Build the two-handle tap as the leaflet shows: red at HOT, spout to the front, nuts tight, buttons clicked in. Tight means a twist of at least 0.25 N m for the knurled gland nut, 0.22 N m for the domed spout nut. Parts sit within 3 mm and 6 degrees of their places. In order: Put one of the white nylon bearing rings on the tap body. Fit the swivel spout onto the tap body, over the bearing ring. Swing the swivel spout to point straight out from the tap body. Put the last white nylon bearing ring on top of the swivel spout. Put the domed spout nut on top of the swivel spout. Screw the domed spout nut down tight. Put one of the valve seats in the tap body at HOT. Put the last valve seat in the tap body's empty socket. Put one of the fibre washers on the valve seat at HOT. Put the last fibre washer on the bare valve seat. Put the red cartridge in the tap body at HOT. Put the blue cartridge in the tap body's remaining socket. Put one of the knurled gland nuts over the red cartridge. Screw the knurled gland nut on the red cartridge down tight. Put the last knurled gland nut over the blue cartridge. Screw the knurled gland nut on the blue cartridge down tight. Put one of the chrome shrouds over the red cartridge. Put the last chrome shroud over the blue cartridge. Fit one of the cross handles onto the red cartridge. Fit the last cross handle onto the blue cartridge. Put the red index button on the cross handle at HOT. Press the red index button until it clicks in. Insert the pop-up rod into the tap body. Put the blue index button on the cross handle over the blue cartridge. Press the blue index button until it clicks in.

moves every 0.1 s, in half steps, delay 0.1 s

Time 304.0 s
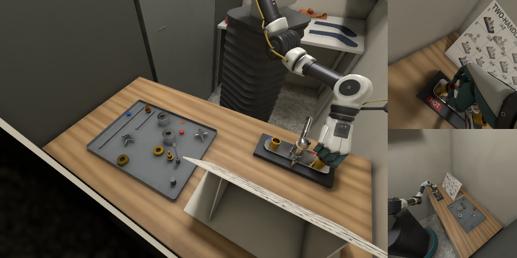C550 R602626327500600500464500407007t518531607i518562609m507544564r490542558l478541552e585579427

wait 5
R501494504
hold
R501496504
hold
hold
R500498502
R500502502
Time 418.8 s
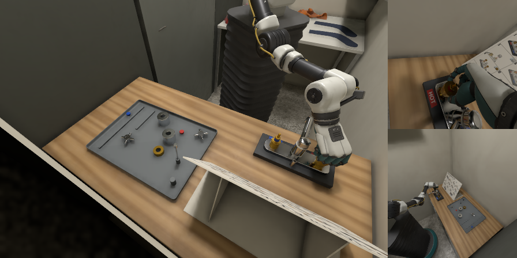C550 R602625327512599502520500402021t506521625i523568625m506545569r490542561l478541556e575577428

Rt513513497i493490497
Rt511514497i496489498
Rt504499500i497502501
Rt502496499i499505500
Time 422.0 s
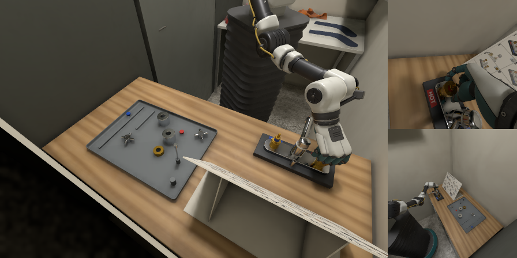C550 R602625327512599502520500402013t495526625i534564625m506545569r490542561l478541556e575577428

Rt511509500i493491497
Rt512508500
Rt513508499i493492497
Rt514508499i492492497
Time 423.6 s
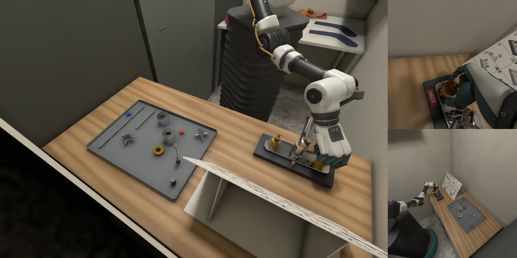C550 R602625327512599502520500402028t506516624i525574625m506545569r490542561l478541556e575577428

Rt494511500i506490499
Rt505513500i497488498
Rt509514499i492487497
Rt511509500
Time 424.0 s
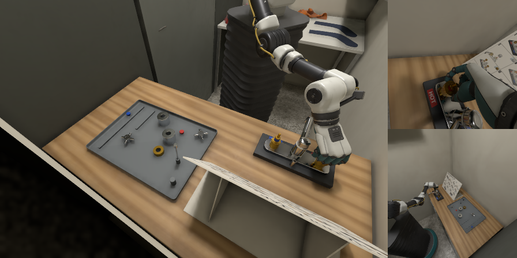C550 R602625327512599502520500402011t496527624i533563625m506545569r490542561l478541556e575577428

Rt511508500i493491498
Rt512507500i493492497
Rt513507499i492492497
Rt514508498i491492496
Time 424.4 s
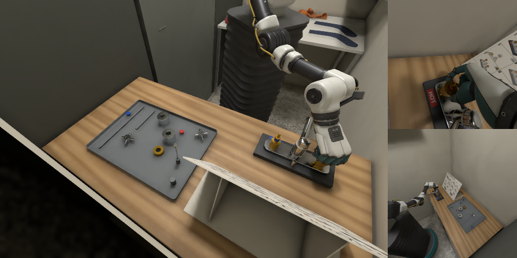C550 R602625327512599502520500402015t499525625i530565625m506545569r490542561l478541556e575577428

Rt515509498i490492497
Rt515511498i491491497
Rt514512497i493490497
Ri496489498
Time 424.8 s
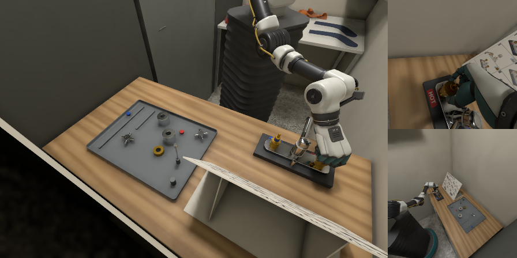C550 R602625327512599502520500402022t510520625i519569625m506545569r490542561l478541556e575577428

Rt505500499i496502500
Rt503497500i498504500
Rt502495500i499505500
Rt496496500i503503500
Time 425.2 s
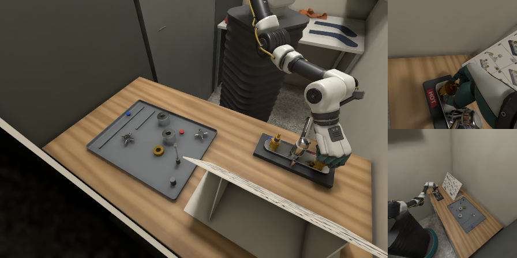C550 R603625327512599502520500402026t516518624i514573625m506545569r490542561l478541556e575577428

Rt487500500i511500500
Rt481505500i518495500
Rt481509500i518492500
Rt490510500i510491500
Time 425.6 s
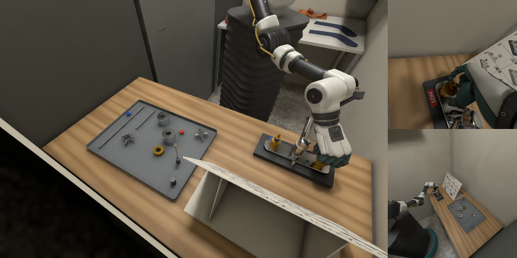C550 R603625327512599502520500402024t498519625i532571625m506545569r490542561l478541556e575577428

Rt501512500i500489499
Rt508514500i493487498
Rt509513499i492488497
Rt511508500i493491497
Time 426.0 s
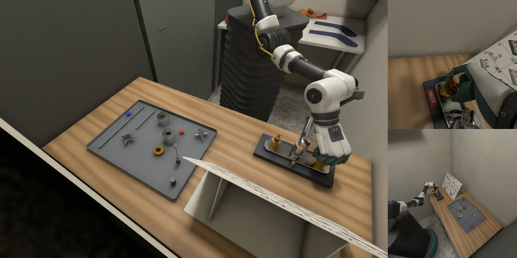C550 R602625327512599502520500402012t496527624i533563625m506545569r490542561l478541556e575577428

Rt512508500i493492497
Rt513508500i492492497
Rt514509499i491492497
Rt515509498i491492497
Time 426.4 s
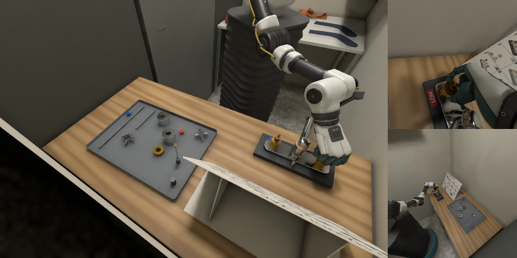C550 R602625327512599502520500402017t500524625i529566625m506545569r490542561l478541556e575577428

Rt515511497i491491496
Rt513512497i492490497
Rt512514497
hold
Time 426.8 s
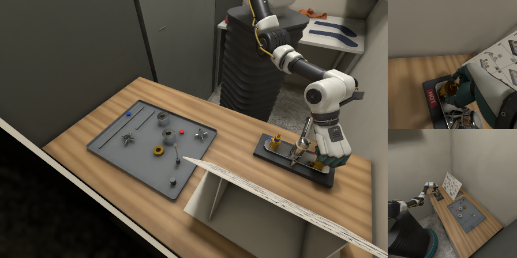C550 R602625327512599502520499402023t512519625i517570625m506545569r490542561l478541556e575577428

Rt504498499i498503500
Rt502495499i498506500
Rt499496500i500505500
Rt491498500i508502500
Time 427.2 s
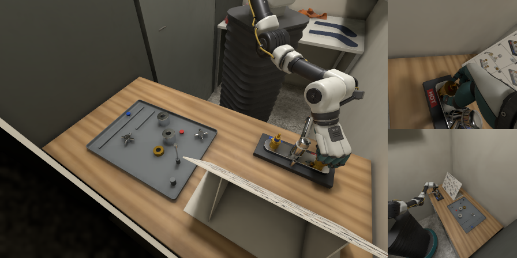C550 R603625327512599502520500402029t517516624i514575625m506545569r490542561l478541556e575577428

Rt483503500i516497500
Rt480508500i519492500
Rt486510500i513491500
Rt496511500i504490499
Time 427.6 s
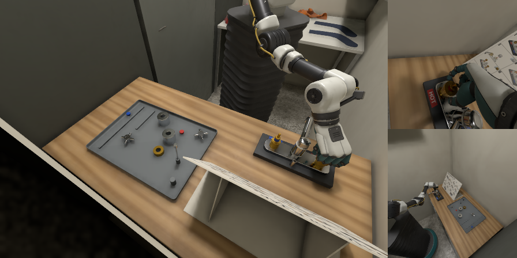C550 R603625327512599502520500402023t498520625i533570625m506545569r490542561l478541556e575577428

Rt505513500i495488498
Rt509513499i492487497
Rt511509500i493491498
Rt511508500
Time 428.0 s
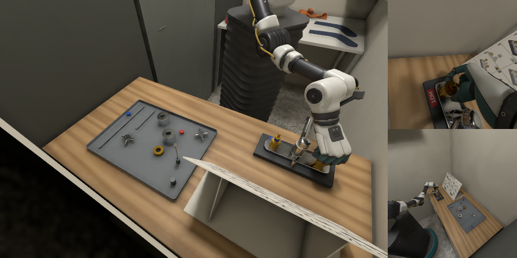C550 R602625327512599502520500402012t497527624i532563625m506545569r490542561l478541556e575577428

Rt512508500i493492497
Rt513508499i492493497
Rt515509498i491493496
Rt515510498i490492497
